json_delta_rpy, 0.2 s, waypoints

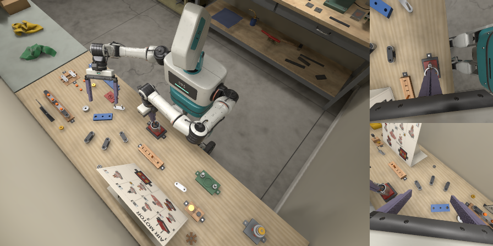R 480 -272 222, 47 34 -82, 58 -81 0, 128. L 351 -41 120, 0 0 -100, -100 7 0, 2. Base. Camera 700 456 1151, -38 -29 -88, -65 76 3

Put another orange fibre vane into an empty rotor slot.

{"right": {"position": {"x": -0.1, "y": 0.7, "z": -0.6}}, "left": {"position": {"x": 0.5, "y": 0.8, "z": -24.1}, "rotation": {"roll": 0.0, "pitch": 0.0, "yaw": -0.3}, "grip": 0.00}}
